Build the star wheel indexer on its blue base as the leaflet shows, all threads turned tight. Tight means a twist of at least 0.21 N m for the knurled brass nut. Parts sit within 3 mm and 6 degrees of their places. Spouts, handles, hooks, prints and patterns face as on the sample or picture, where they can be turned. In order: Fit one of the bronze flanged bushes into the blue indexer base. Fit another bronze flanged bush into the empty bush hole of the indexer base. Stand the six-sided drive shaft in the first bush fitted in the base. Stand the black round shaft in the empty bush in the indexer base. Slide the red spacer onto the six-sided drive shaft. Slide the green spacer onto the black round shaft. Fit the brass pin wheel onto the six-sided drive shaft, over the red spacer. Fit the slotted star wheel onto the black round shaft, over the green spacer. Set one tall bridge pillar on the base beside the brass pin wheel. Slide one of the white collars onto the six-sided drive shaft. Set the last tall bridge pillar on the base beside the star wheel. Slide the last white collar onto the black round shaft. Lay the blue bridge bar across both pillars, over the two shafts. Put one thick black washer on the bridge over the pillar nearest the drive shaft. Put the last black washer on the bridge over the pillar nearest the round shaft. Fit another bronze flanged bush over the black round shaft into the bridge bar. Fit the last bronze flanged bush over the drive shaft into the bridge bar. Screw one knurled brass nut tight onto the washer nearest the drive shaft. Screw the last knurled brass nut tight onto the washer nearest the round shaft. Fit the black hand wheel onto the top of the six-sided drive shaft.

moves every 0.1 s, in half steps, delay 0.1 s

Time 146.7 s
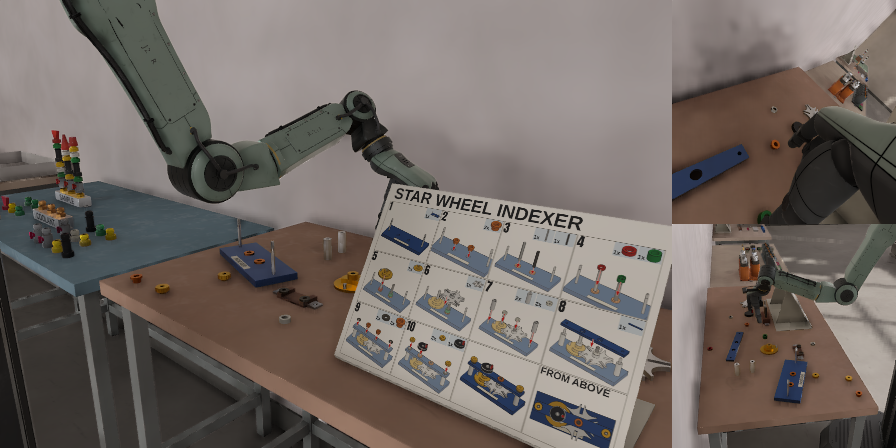C516 R538575511500600500588500453083t519487647i519625648m508552590r487548580e446537466

R502476501e500470500
R500492500
hold
hold
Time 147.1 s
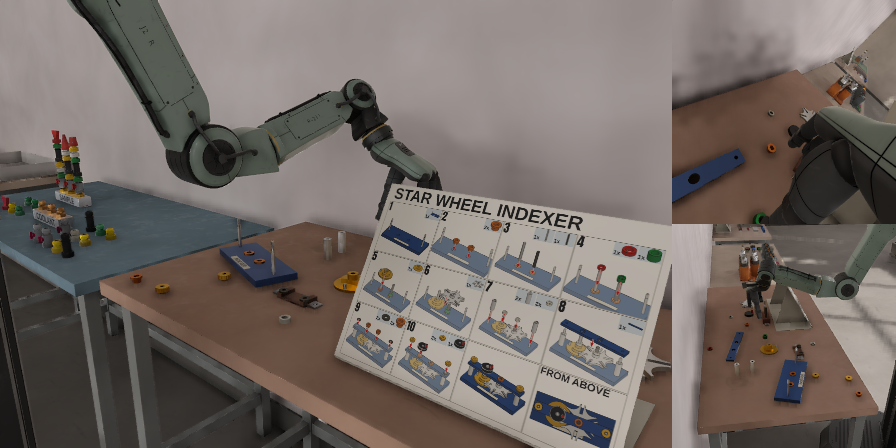C516 R538571511500600500588500453083t519487647i519625648m508552590r487548580e446531466

hold
R502500494500504500500t500506501i500499500
R504502486500510500500t500509501i500495501
R508504474500518500500t500511501i500493502
